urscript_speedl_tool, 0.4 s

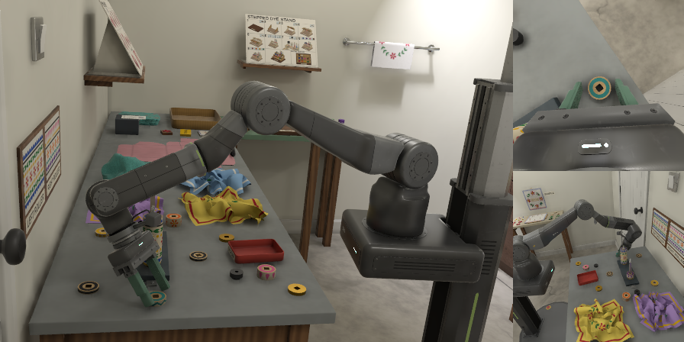R -166 571 979, 52 84 -16, -29 0 -96, 62. Base. Camera 592, 2 28 96, 100 -8 0

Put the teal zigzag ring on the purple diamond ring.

speedl(in_tool([-0.003, 0.000, 0.006, 0.00, 0.00, 0.00]), a=5)
rq_move(180)
set_base([0.000, 0.000, 0.000])
